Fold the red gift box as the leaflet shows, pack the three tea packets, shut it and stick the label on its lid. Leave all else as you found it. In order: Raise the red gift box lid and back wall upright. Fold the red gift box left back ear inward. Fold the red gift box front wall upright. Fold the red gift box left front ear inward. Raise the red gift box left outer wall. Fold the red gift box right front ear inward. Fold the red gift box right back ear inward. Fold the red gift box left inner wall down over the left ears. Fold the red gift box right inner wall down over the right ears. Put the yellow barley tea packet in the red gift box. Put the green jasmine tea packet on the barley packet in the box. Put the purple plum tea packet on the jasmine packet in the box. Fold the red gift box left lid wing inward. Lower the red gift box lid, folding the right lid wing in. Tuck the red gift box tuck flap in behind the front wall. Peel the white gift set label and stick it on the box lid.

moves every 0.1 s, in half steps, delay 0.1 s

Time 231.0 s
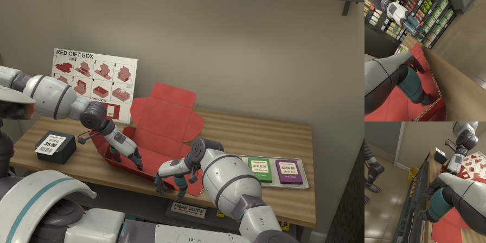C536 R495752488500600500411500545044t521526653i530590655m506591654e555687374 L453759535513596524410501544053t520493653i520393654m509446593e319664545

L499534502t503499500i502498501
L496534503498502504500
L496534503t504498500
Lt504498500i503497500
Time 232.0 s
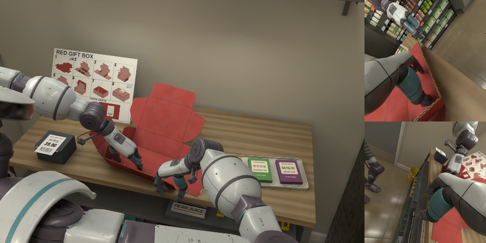C536 R495752488500600500411500545044t521526653i530590655m506591654e555687374 L452759535513596524410501544054t519493653i520393654m509446593e319665545

Li505496501
Lt507496501
R507504508 Li505495501
R518510530500504500500 Lt507496501
R527512551499506502500
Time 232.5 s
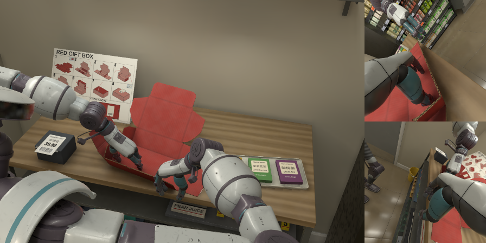C536 R496752488500600500411500545044t521526653i530590655m506591654e555688375 L452759535513596524410501544053t520493653i521393655m509446593e319665545

R527506563e499506547
R521498569500502500500e497502555 Lt507496501i505495500
R510492572e496504562 Lt503495500i502499500
R500490571 Lt502492500i501505500m500500497
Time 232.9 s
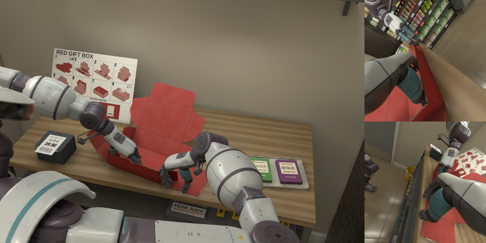C536 R500753500499600500412500547044t521526653i530590655m507590654e555689384 L452759536513596524410501544053t521493653i521393655m509446593e319665545

R487496568 Lt501488500i501509500m500501496
R478498568m499501500 Lt502490500i502507500m500500496
R466506561 Lt502492500i502505500m500500496
R457510549e487506552 Lt503494500i502503500m500500496
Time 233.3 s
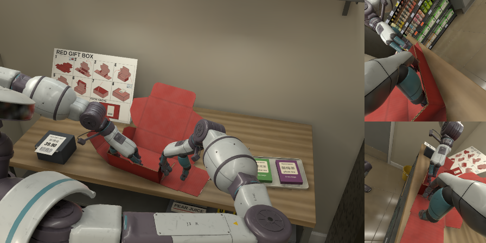C536 R498751514499600500412500547044t521526653i530590655m506590654e553691398 L453759535513596524410501544053t519493653i520394654m509446589e319665545

R447518526e490504535 Lt503495501i502502501m500500496
R446520507 Lt503496501i502501501m500500498
R461516497 Lm500500501
R490508501m501500500 Lt503497500i502500500m500500503
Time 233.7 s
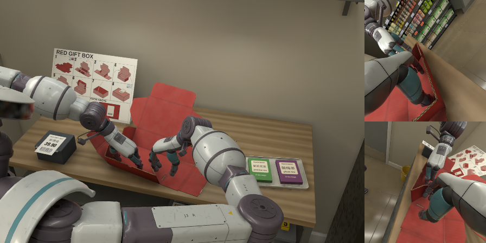C536 R487753520500600500412500547044t521526653i530590655m505591654e550693407 L453759535513596524410501544053t519493653i520394654m509446584e319665545

R534494509i500501499 Lm500500504
R569484515
R586484509i500501500 Lt503498501m500500502
R590492502501500503500t500502500i500499500m500498500e508488477 Li501500501m500500502
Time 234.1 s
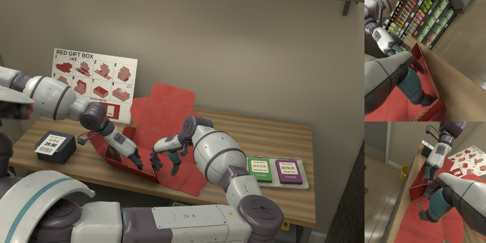C536 R492752521500600500412500548044t521526653i530590654m506591654e551693406 L453759535513596524410501544053t519493652i520393654m509446588e319665545

R592502503502506508500t500505500i500495500m500495500
R591506509506512515500t500509500i500492500m500492500
R585512520509516521500t500510500i500490500m500490500 Lm500500501
R578512529511520526500t500503500i500499500m500499500
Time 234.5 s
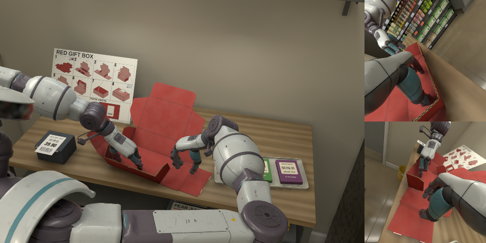C536 R511751521494600503414493551035t521531653i530586654m506586654e552693400 L453759535513596524410501544053t519493653i520394654m509446590e319665545

R566514534510522528500t501515496i500492498m500495498
R554514539509522530500t501500500i500499500m500498500e493528501
R545514543507522529500t500500501i500498501m500496501
R543514551505522528500t500495501i500503501m500502501
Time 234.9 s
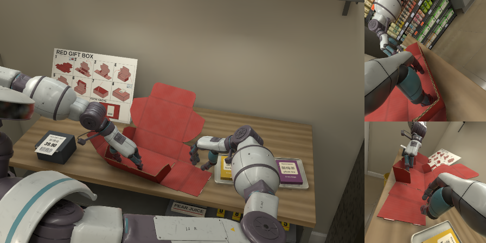C536 R523752527477597511425475561018t522541651i530579653m506580653e551699398 L453759535513596524410501544053t519493653i520394654m509446591e319665545

R545514568504520525500t501513497i500492498m500496499
R541518582503516520500t499500500i500498500m500499500e473526570
R512522586502512513500t500504499i500497499m500498499
R477522574502508508500t499493502i500503501m500501501
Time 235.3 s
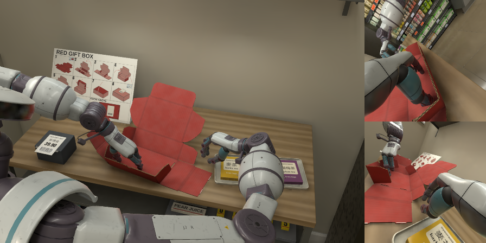C536 R533754541458589520443457570011t522545651i530576653m506577654e546706408 L453759535513596524410501544053t519493653i520394654m509446591e319665545

R457510533502502505500
R456496496502498501500
R475492486
hold
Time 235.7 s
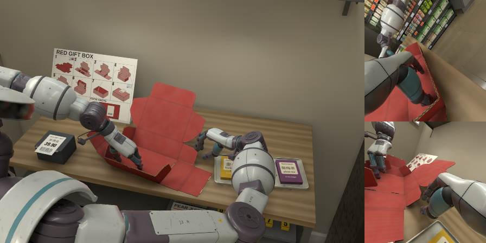C536 R526755549455586522446454571019t521538653i530578654m506578655e543709414 L453759535513596524410501544053t519493653i520394654m509446591e319665545

hold
hold
hold
Rm499500499
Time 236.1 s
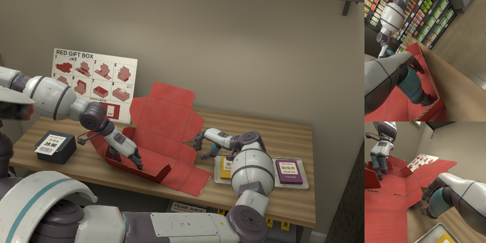C536 R525755548455586522446454571020t521538653i530578654m506578655e544710412 L453759535513596524410501544053t519493653i520394654m509446591e319665545

R500506504
hold
Rm500501500
hold
Rm500501501
R496502498m500501501
R480496482499498497500i500500501e512488475
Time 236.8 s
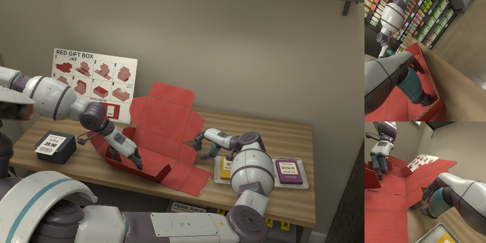C536 R524755548455586522446454571020t521538653i530578654m505578654e543710412 L453759535513596524410501544053t519493653i520394654m509446591e319665545

R464490466499494490500e521478459
R455488461495492479500e523464462
R446494466489492471500
R441490479486492467500
